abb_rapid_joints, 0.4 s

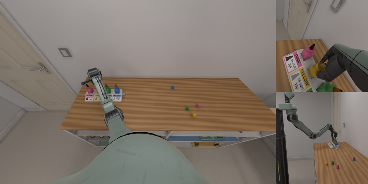R joints -35 42 76 1 -81 -1, 675 440 116, -1 0 -100, 80 59 -1, 17, tips 17 30 149, 21 80 150, 8 53 79, -13 50 71. Torso joints 663. Base. Head 5 50. Camera 107 6 758, 64 5 -77, 8 -100 0
MoveAbsJ [-34.7,41.8,76.1,1.1,-81.3,-1.5], vmax, fine, tool0;
g_MoveTo 17.5;
Set_thumb [17.3,30.1,148.7];
Set_index [20.8,80.1,150.4];
Set_middle [7.9,53.3,78.7];
Set_ring [-13.5,50.4,70.6];
Set_torso [662.8];
Set_base [0.0,0.0,0.0];
Set_head [4.6,50.4];

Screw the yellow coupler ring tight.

MoveAbsJ [-32.6,42.9,73.9,9.5,-81.4,-14.2], vmax, fine, tool0;
g_MoveTo 18.6;
Set_thumb [17.3,29.1,148.7];
Set_index [21.0,81.0,150.5];
Set_middle [7.9,53.4,78.7];
Set_ring [-13.4,49.6,71.2];
Set_base [0.1,0.0,0.0];
Set_head [4.7,50.4];
